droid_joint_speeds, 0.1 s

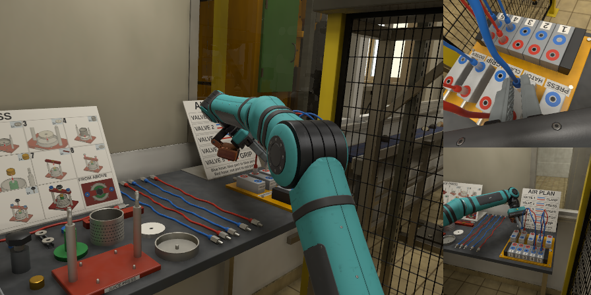R joints 33 34 58 -44 105 -66, 698 -595 118, -62 -39 -68, -48 87 -7, 11. Base. Camera 99 385 402, 61 -76 -22, -78 -63 4

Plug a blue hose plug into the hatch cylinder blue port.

[0.01, -0.01, 0.05, 0.00, -0.04, 0.02, 1.00, 0.000, 0.000, 0.00]
